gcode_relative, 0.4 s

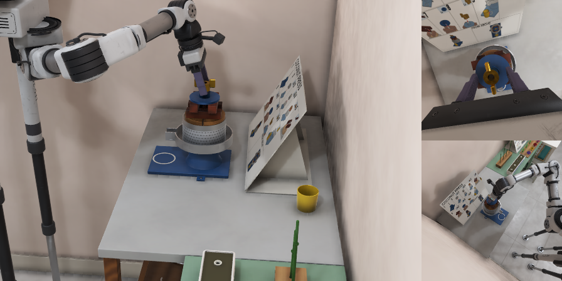R 694 65 258, 28 3 -96, 6 -100 -1, 62. Base. Camera 945 -1577 961, -12 88 -47, 99 15 2

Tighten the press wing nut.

G91 G1 X1.4 Y2.3 Z20.9 A-1.0 B11.4 C-0.2 S61.6
